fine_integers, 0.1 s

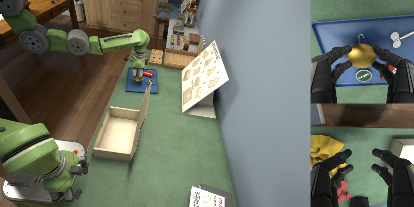R 472 -305 954, 7 14 -99, -2 99 14, 40, tips 19 -28 147, 18 28 147, -18 28 147, -18 -28 147. L 572 372 861, 0 0 -100, -2 100 0, 42, tips 18 29 146, 18 -29 146, -18 -29 146, -18 29 146. Base. Camera 661 -483 1495, 4 71 -70, 99 7 12
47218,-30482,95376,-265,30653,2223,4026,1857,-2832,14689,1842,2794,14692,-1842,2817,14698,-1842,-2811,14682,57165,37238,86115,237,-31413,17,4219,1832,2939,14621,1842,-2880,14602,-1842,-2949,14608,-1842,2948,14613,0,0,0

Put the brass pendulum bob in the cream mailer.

47172,-30497,95387,-268,30639,2224,4041,1857,-2840,14687,1842,2805,14686,-1842,2828,14692,-1842,-2822,14676,57038,36748,87198,236,-31416,10,2720,1814,1902,14356,1842,-1337,14226,-1842,-1304,14156,-1842,1242,14160,9,0,0
